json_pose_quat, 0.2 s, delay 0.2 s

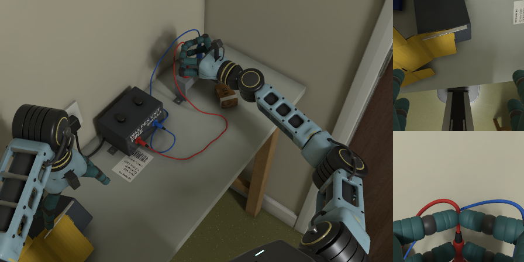R 697 -482 175, 99 14 -2, 14 -99 0, 0, tips 19 -7 109, 19 8 109, -19 11 109, -19 -11 108. L 497 0 269, 0 0 -100, 0 -100 0, 112, tips 19 66 131, 19 -66 131, -19 -66 131, -19 66 131. Base. Camera 26 138 1093, 41 -41 -82, -71 -70 0
{"right": {"position": [0.697, -0.482, 0.175], "rotation": [0.048, -0.712, -0.050, -0.699], "gripper": 0.000, "thumb": [0.019, -0.007, 0.109], "index": [0.019, 0.008, 0.109], "middle": [-0.019, 0.011, 0.109], "ring": [-0.019, -0.011, 0.108]}, "left": {"position": [0.497, 0.000, 0.269], "rotation": [0.001, -1.000, 0.000, 0.001], "gripper": 0.112, "thumb": [0.019, 0.066, 0.131], "index": [0.019, -0.066, 0.131], "middle": [-0.019, -0.066, 0.131], "ring": [-0.019, 0.066, 0.131]}, "base": [0.000, 0.000, 0.000]}

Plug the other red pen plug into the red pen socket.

{"right": {"position": [0.698, -0.482, 0.173], "rotation": [0.048, -0.711, -0.050, -0.699], "gripper": 0.015, "thumb": [0.019, -0.016, 0.109], "index": [0.019, 0.016, 0.109], "middle": [-0.019, 0.016, 0.109], "ring": [-0.019, -0.017, 0.109]}, "left": {"position": [0.499, 0.000, 0.268]}}
